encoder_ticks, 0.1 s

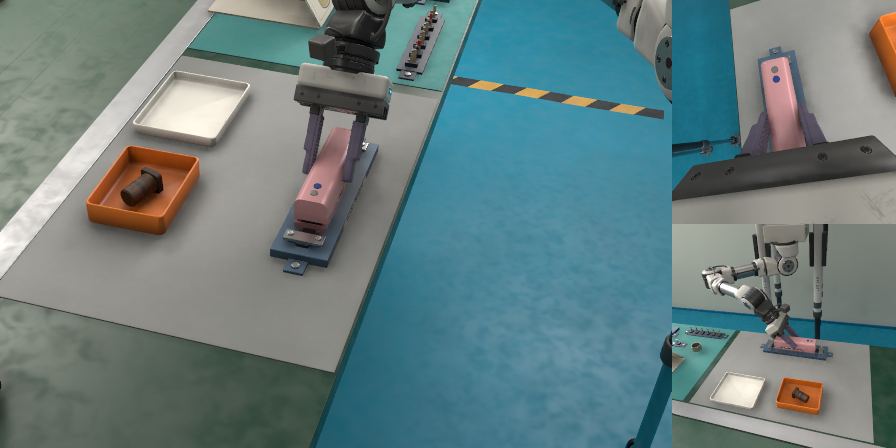R joints 65 88 -86 120 -68 60 -36, 669 104 49, 5 64 -77, 100 -8 0, 39. Torso joints 486. Base. Camera 493 1120 792, 12 -77 -63, -98 -18 3
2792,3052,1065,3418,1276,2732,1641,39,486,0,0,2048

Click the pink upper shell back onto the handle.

2792,3045,1052,3418,1265,2726,1637,29,486,0,0,2048
